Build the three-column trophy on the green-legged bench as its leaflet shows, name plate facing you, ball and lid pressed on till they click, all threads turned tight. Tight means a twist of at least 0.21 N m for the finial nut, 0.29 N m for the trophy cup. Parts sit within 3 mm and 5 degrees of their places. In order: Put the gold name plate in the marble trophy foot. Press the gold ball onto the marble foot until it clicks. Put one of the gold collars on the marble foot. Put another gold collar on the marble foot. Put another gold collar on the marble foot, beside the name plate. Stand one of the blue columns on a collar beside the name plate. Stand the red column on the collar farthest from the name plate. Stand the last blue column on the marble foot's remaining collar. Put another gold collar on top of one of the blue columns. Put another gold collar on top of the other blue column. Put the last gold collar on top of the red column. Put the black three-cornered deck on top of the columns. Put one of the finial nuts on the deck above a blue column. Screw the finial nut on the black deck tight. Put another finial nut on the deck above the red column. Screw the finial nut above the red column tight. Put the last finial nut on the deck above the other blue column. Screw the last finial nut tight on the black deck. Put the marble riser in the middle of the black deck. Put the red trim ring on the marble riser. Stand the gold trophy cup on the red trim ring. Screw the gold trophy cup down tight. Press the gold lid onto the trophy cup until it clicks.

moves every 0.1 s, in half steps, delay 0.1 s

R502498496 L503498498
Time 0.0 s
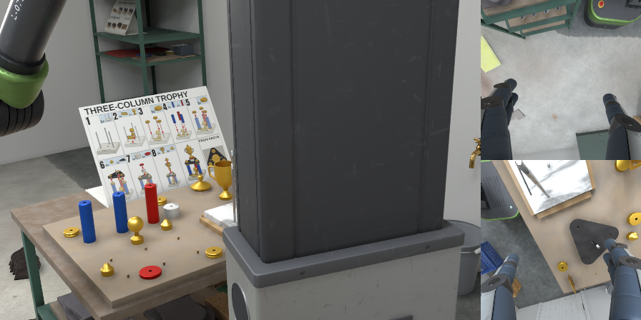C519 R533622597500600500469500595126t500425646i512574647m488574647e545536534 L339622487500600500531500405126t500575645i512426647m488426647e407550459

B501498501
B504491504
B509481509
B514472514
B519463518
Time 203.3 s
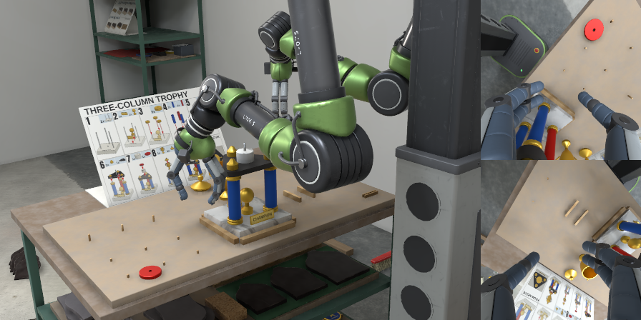C519 R523603640500600500482500402065t500458645i512541646m488540646e583577572 L468626544501600500405501530052t500535645i512466647m488466646e532579467

L412584418500488503500
L413584420500486503500
L415582423500488503500
L428578434500488503500
L445570451
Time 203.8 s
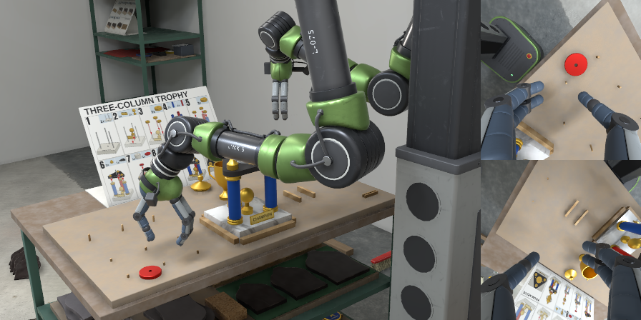C519 R523603640500600500482500402065t500458645i512541646m488540646e583577572 L451643529501600500402501521052t500535645i512466647m488466646e537579474

L465552468
L484532484
hold
hold
hold
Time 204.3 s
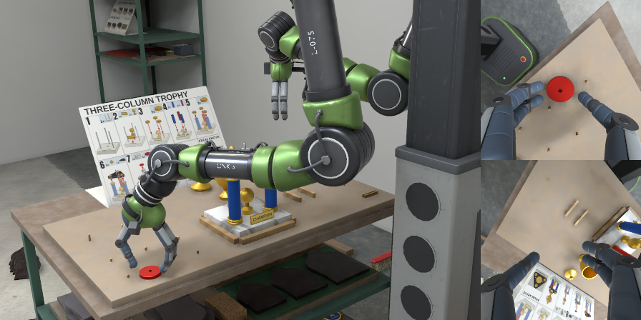C519 R523603640500600500482500402065t500458645i512541646m488540646e583577572 L444653522500600500402500518052t500535645i512466647m488466646e535580478

hold
hold
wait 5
L501510502
L501520502
hold
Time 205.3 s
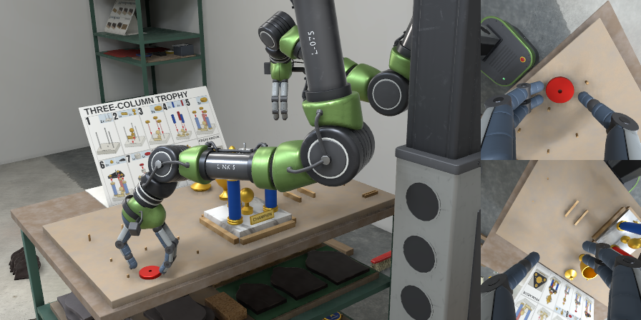C519 R523603640500600500482500402065t500458645i512541646m488540646e583577572 L444653522500600500402500518052t500535645i512466647m488466646e535580478

L502512499
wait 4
Li500499500
hold
hold
Lt500495500i500505500m500505500
hold
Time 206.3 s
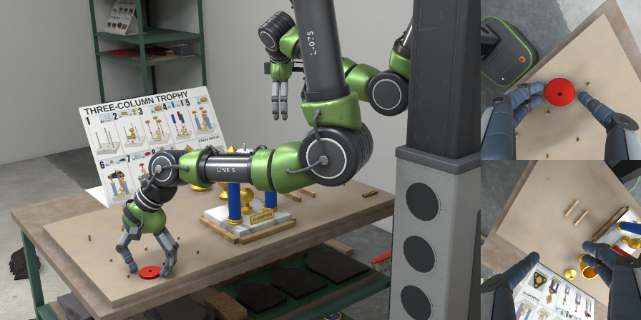C519 R523603640500600500482500402065t500458645i512541646m488540646e583577572 L444655523500600500402500518052t500535645i512466646m488466646e535580479

hold
Lt500496500i500505500m500505500
Lt500496500i500505500m500505500
Lt500496500i500505500m500505500
L500500500t500500501i500501500m500501500
Lt500489497i500509498m500509498
Lt500477492i500518495m500518495
Lt500469486i500525491m500525491
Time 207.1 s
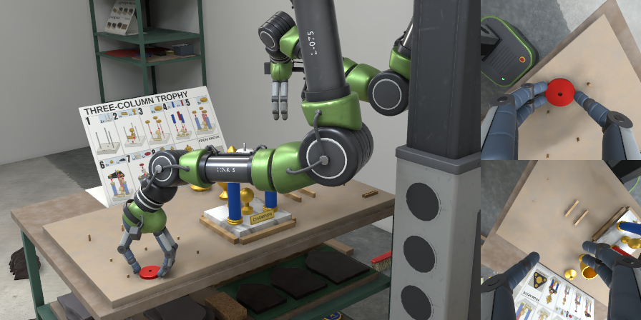C519 R523603640500600500482500402065t500458645i512541646m488540646e583577572 L444655522500600500402500518039t500528645i512472647m488471647e535580479

L502492499
L503482500t500478491i500522493m500521494
L513460511t500477490i500522493m500522493
L529434531t500476489i500523492
L549414551
